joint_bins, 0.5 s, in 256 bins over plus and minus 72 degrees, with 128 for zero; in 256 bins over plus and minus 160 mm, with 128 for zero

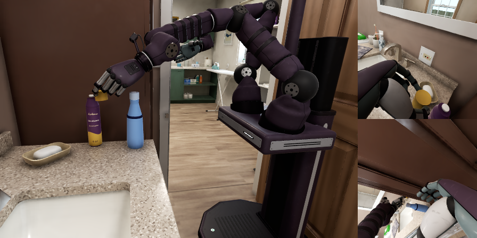R joints 22 -29 -3 135 66 56 -1, 381 -183 353, 24 97 -2, 89 -22 -39, 114, tips 15 -24 137, 21 109 141, 4 109 141, -13 110 136, -28 111 118. L joints -64 64 -78 95 62 14 40, 737 135 204, 61 -38 -70, -53 -85 0, 20, tips 15 -16 139, 15 -64 140, 7 -37 68, -9 -36 59, -23 -34 54. Torso joints 538. Camera 652 858 336, -22 -93 -30, -98 22 4

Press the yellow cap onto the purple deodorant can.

128 128 128 128 128 128 128 255 128 128 128 128 128 128 128 128 128 128 128 128 128 128 128 131 139 125 115 124 136 143 11 128 128 128 128 128 128 128 128 128 128 128 128 128 128 128 128
